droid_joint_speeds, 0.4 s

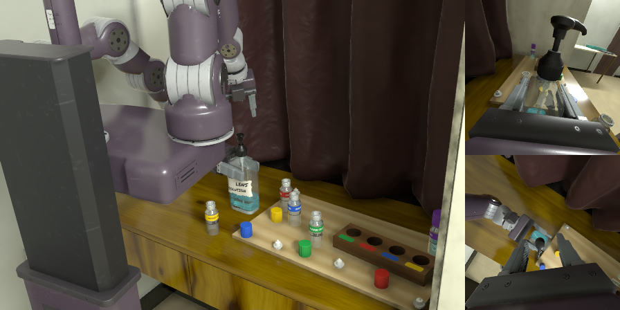R joints -15 5 41 113 81 0 81, 413 -92 289, 35 10 -93, 54 -84 11, 56. L joints -12 80 44 36 -92 -82 -160, 398 -111 127, -20 -97 -14, -98 21 0, 57. Torso joints 831. Base. Camera -734 -704 770, 79 44 -42, 46 -88 -6

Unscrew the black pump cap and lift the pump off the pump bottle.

[0.02, 1.01, -1.62, 0.79, -0.52, 0.08, 0.49, 0.40, 0.00, -0.01, 0.02, -0.01, 0.00, 0.00, -0.01, 0.48, 0.001, 0.000, 0.000, 0.000]
